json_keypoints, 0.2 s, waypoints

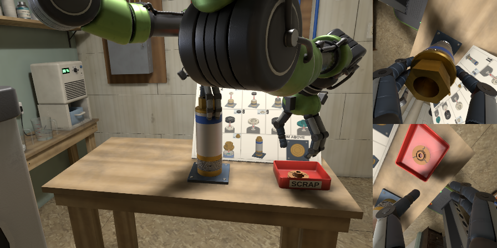R 448 -398 931, 0 0 -100, -76 -65 0, 59, tips 0 -39 145, 12 38 146, -12 38 146. L 533 -173 995, -19 -6 -98, 92 34 -20, 71, tips 0 44 145, 12 -44 147, -12 -43 146. Base. Camera -172 -237 1177, 94 18 -29, 17 -98 -4
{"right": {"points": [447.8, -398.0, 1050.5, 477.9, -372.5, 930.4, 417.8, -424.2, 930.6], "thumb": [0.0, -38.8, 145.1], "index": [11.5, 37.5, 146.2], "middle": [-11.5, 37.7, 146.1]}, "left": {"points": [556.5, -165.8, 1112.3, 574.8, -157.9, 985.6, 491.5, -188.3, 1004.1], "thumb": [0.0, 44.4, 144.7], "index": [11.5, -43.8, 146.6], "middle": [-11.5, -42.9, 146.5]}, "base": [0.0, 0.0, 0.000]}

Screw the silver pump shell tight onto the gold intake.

{"right": {"points": [447.6, -397.5, 1050.8, 477.9, -372.1, 930.7, 417.4, -424.1, 930.9], "thumb": [0.0, -39.1, 145.2], "index": [11.5, 37.1, 146.3], "middle": [-11.5, 38.3, 146.1]}, "left": {"points": [555.8, -167.0, 1112.3, 567.9, -164.3, 987.1, 495.5, -179.8, 1002.7], "thumb": [0.0, 14.0, 138.7], "index": [11.5, -19.3, 142.6], "middle": [-11.5, -19.7, 142.7]}}
